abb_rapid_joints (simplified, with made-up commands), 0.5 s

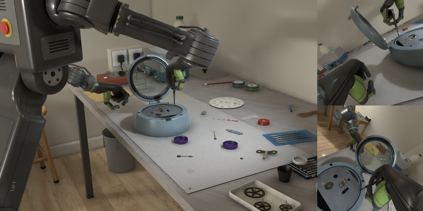R joints 56 45 -70 85 97 -51 -47, 506 -148 121, 2 8 -100, 30 95 8, 0, tips 18 36 106, 19 54 108, 7 45 62, -10 43 56, -22 42 50. L joints 44 43 -92 103 -17 -37 97, 450 78 26, 22 -29 -93, -91 29 -31, 3, tips 17 -34 107, 18 -60 107, 6 -43 74, -10 -40 66, -21 -39 59. Torso joints 471. Base. Camera -620 -997 554, 73 60 -33, 62 -78 -4
T_ROB_R: MoveAbsJ [56.4,45.0,-70.2,85.4,96.8,-51.1,-47.2], v10, fine, tool0;
T_ROB_R: g_MoveTo 0.0;
T_ROB_R: Set_thumb [18.1,35.9,106.5];
T_ROB_R: Set_index [18.8,53.7,108.0];
T_ROB_R: Set_middle [6.8,45.1,62.1];
T_ROB_R: Set_ring [-9.9,43.1,56.0];
T_ROB_R: Set_little [-22.3,42.0,50.4];
T_ROB_L: MoveAbsJ [44.0,43.2,-92.4,103.1,-16.8,-36.9,97.5], v10, fine, tool0;
T_ROB_L: g_MoveTo 2.6;
T_ROB_L: Set_thumb [17.4,-33.9,106.6];
T_ROB_L: Set_index [18.3,-59.6,107.4];
T_ROB_L: Set_middle [6.1,-43.4,74.2];
T_ROB_L: Set_ring [-10.0,-40.2,66.2];
T_ROB_L: Set_little [-21.4,-39.3,59.4];
Set_torso [471.0];
Set_base [0.0,0.0,0.0];

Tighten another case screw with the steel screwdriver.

T_ROB_R: MoveAbsJ [47.2,47.6,-64.1,100.3,57.9,-46.0,5.8], v150, fine, tool0;
T_ROB_R: Set_thumb [19.1,45.7,101.6];
T_ROB_R: Set_index [21.1,44.4,102.3];
T_ROB_R: Set_middle [6.8,45.2,62.6];
T_ROB_R: Set_ring [-10.1,42.5,56.7];
T_ROB_R: Set_little [-21.8,42.0,50.8];
T_ROB_L: MoveAbsJ [44.0,43.2,-92.4,103.0,-16.8,-36.8,97.5], v10, fine, tool0;
T_ROB_L: g_MoveTo 2.9;
T_ROB_L: Set_thumb [17.3,-33.7,106.7];
T_ROB_L: Set_index [18.2,-59.8,107.5];
T_ROB_L: Set_middle [6.0,-43.3,73.4];
T_ROB_L: Set_little [-21.1,-39.3,59.5];
Set_base [0.0,0.1,0.0];
